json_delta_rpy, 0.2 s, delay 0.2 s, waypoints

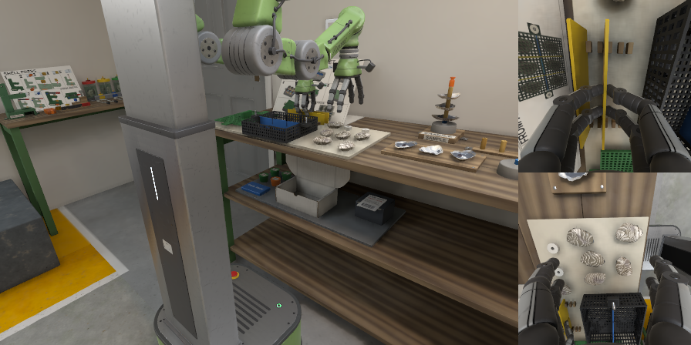R 475 -177 951, 0 0 -100, -100 0 0, 126, tips 18 -74 147, 18 74 147, -18 74 147, -18 -74 147. L 630 108 856, -1 0 -100, -100 0 1, 0, tips 18 7 146, 18 -7 146, -18 -7 146, -18 7 146. Base. Camera -502 -716 1180, 65 65 -40, 69 -72 -6

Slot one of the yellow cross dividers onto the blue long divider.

{"right": {"position": {"x": -0.6, "y": 0.0, "z": 0.3}, "rotation": {"roll": -0.2, "pitch": -0.1, "yaw": -0.9}}, "left": {"position": {"x": -0.7, "y": 0.7, "z": 13.6}, "rotation": {"roll": 0.0, "pitch": 0.0, "yaw": -0.5}, "thumb": {"thumb_x": 0.0, "thumb_y": -27.5, "thumb_z": -17.8}, "index": {"index_x": 0.0, "index_y": 37.4, "index_z": -27.7}, "middle": {"middle_x": 0.0, "middle_y": 38.4, "middle_z": -27.8}, "ring": {"ring_x": 0.0, "ring_y": -37.6, "ring_z": -27.6}}, "base": {"forward": -0.4, "left": 0.0, "turn_left": 0.0}}
